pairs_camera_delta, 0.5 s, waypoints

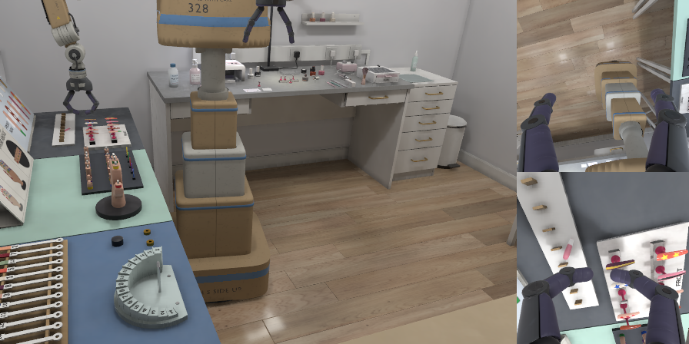R -677 -222 1729, -5 90 43, 99 0 12, 20, tips 0 -20 130, 0 17 131. L 33 -419 1405, -5 90 43, -98 4 -19, 126, tips 0 75 146, 0 -74 147. Base. Camera 1412, 5 -90 -43

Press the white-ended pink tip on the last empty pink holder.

R: position x=-63 y=+37 z=+32 rotation rx=-0.6 ry=+5.3 rz=+2.4 grip=-7 thumb thumb_x=+0 thumb_y=+4 thumb_z=-1 index index_x=+0 index_y=-3 index_z=-2 | L: position x=+0 y=+0 z=+0 | base forward=+0 left=+0 turn_left=+0.0
